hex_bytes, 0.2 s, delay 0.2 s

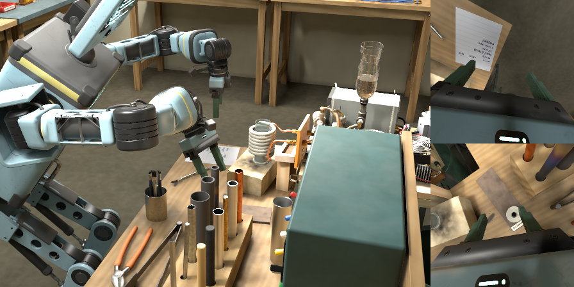R 0 751 1304, 42 86 -29, -58 1 -81, 68. L 12 728 1719, 0 100 0, 9 0 100, 110. Base. Camera 865, 0 45 89, 100 -1 0

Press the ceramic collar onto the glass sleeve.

79E82A8AA7D4803874614800800800800800800000800800800
